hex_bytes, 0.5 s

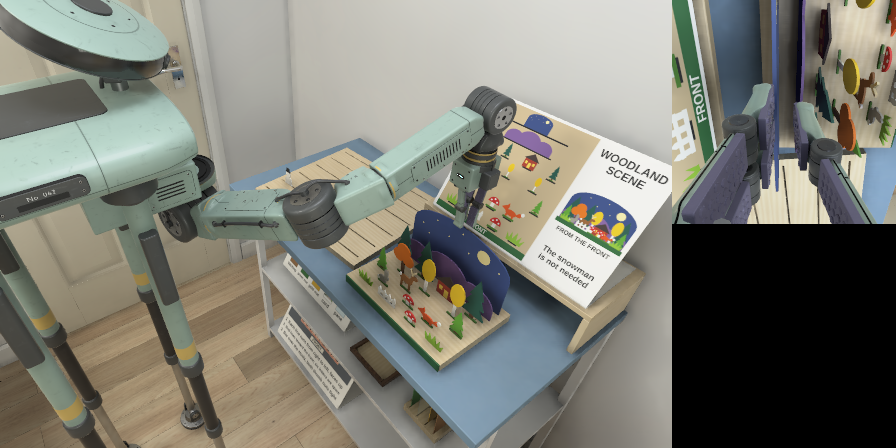R 277 610 768, 0 100 0, -81 -1 -59, 13. Base. Camera 824, 1 63 77, 100 -1 0

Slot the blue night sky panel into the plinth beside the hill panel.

801B3C7DA800800800999800800800
